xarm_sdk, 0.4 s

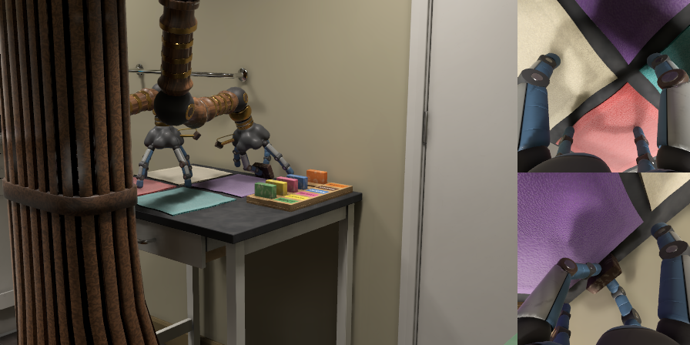R 699 55 863, 48 0 -88, 88 1 48, 17, tips 0 -20 177, 116 0 177, 0 16 175, -123 0 174. L 428 253 843, 0 0 -100, 0 -100 0, 195, tips 0 110 179, 110 0 179, 0 -110 179, -110 0 179. Base. Camera -1085 -1470 1327, 74 64 -20, 65 -76 0
right.set_servo_cartesian([699.3, 55.1, 863.1, 151.1, -0.1, 90.5])
right.set_gripper_position(72)
right.move_thumb(0.0, -19.9, 176.7)
right.move_index(116.0, 0.0, 176.7)
right.move_middle(0.1, 16.3, 175.3)
right.move_ring(-122.5, 0.0, 174.3)
left.set_servo_cartesian([428.2, 253.4, 842.5, 179.9, 0.1, 0.0])
left.set_gripper_position(850)
left.move_thumb(0.0, 109.8, 178.8)
left.move_index(109.9, 0.0, 178.8)
left.move_middle(0.0, -109.9, 178.8)
left.move_ring(-109.8, 0.0, 178.8)
base.move(0.0, 0.0, 0.0)

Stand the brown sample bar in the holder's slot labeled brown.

right.set_servo_cartesian([686.7, 51.7, 893.9, 155.5, 0.0, 90.4])
right.set_gripper_position(7)
right.move_thumb(0.0, -6.9, 169.7)
right.move_index(115.9, 0.0, 176.8)
right.move_middle(0.1, 1.8, 166.9)
right.move_ring(-121.1, 0.0, 174.4)
left.set_servo_cartesian([428.3, 253.3, 842.5, 179.9, 0.1, 0.0])
